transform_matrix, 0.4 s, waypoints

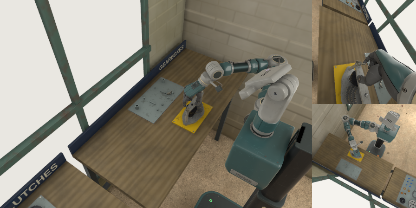R 409 -189 146, 1 1 -100, 64 77 1, 28, tips 15 17 124, 15 78 125, 7 43 74, -10 41 66, -21 39 60. Base. Camera 64 644 1091, 39 -56 -73, -83 -57 0
matrix: -0.765 0.644 0.007 0.409 0.644 0.765 0.007 -0.189 -0.001 0.010 -1.000 0.146; gripper: 0.028; thumb: 0.015 0.017 0.124; index: 0.015 0.078 0.125; middle: 0.007 0.043 0.074; ring: -0.010 0.041 0.066; little: -0.021 0.039 0.060
base: 0.000 0.000 0.000

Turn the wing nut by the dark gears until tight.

matrix: -0.766 0.643 0.008 0.395 0.643 0.766 0.002 -0.203 -0.004 0.007 -1.000 0.146; gripper: 0.027; thumb: 0.016 0.018 0.124; index: 0.016 0.075 0.125; middle: 0.007 0.044 0.073
